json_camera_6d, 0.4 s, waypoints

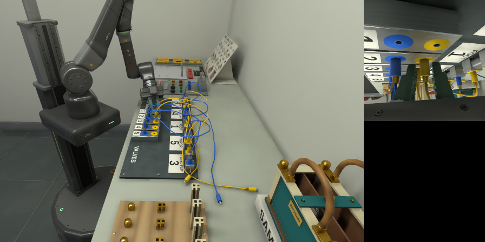R -122 -45 1033, 24 95 -22, 93 -17 32, 21. Camera 570, 4 -85 -53
{"arm": {"position": [-0.122, -0.045, 1.033], "rotation": [-0.267, 0.279, 0.922, 0.932, -0.168, 0.320], "gripper": 0.021}}

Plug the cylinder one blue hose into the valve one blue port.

{"arm": {"position": [-0.137, -0.136, 1.032], "rotation": [-0.233, 0.264, 0.936, 0.939, -0.191, 0.287], "gripper": 0.026}}
